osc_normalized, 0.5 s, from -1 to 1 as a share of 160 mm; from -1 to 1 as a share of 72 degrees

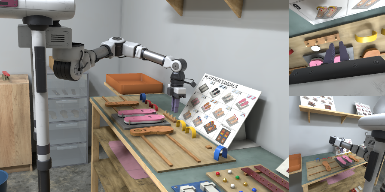R 755 -54 77, -1 -1 -100, 0 -100 1, 15. Base. Camera 50 -1341 508, 37 90 -25, 93 -37 6

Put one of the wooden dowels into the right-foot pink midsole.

[0.005, 0.005, -0.068, -0.007, 0.001, 0.007, 0.74, 0.000, 0.000, 0.000]
